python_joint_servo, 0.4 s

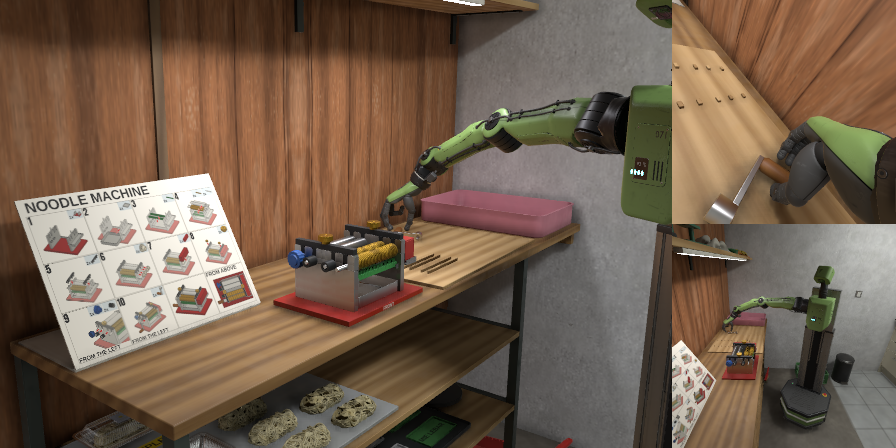R joints -58 85 29 40 117, 196 -817 35, 0 2 -100, 80 -60 -1, 34, tips 15 22 124, 24 71 125, 6 71 125, -10 40 66. Torso joints 634. Base. Camera 1113 869 469, -38 -90 -22, -92 39 0
arm.servo_j([-1.006, 1.489, 0.510, 0.703, 2.035])
arm.gripper.move(0.034)
arm.move_thumb(0.015, 0.022, 0.124)
arm.move_index(0.024, 0.071, 0.125)
arm.move_middle(0.006, 0.071, 0.125)
arm.move_ring(-0.010, 0.040, 0.066)
torso.move(0.634)
base.move(0.000, 0.000, 0.000)

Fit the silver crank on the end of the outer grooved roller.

arm.servo_j([-0.978, 1.471, 0.526, 0.668, 2.002])
arm.move_index(0.024, 0.072, 0.125)
torso.move(0.631)
